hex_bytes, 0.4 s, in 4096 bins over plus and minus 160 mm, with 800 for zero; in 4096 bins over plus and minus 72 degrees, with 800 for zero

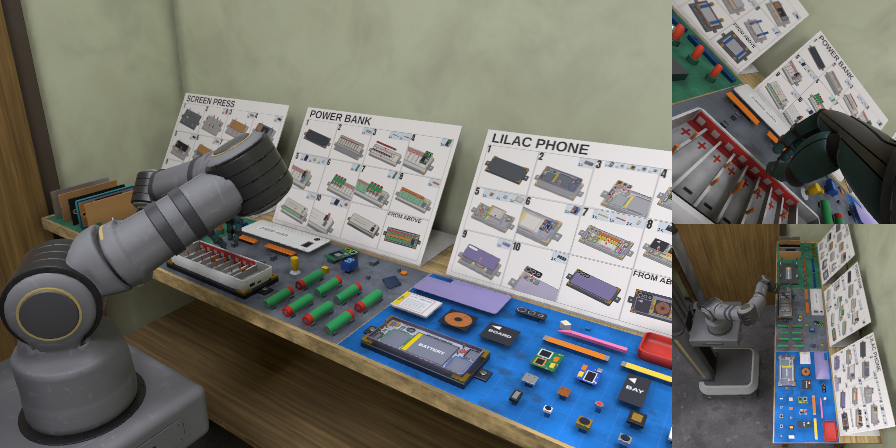R -227 431 1008, 19 95 24, 58 -31 75, 11, tips 13 27 104, 18 51 105, 3 51 105. Base. Camera 494, -1 37 93, 100 2 0

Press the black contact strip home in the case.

7FF804814800800800DC5800800800800800800800800800800800800
